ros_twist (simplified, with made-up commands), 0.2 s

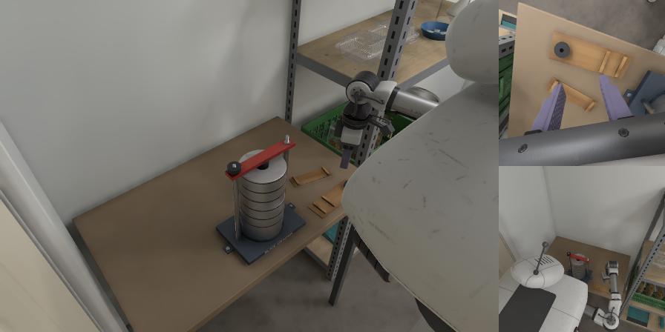R 536 -268 147, 0 2 -100, -54 84 2, 45. Base. Camera 116 394 809, 58 -44 -68, -62 -79 -2

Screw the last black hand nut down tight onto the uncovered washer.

twist: {linear: {x: -0.016, y: -0.124, z: -0.185}, angular: {x: -0.03, y: -0.01, z: 0.49}}
gripper: {position: 0.045}
cmd_vel: {linear: {x: 0.000, y: 0.000}, angular: {z: 0.00}}
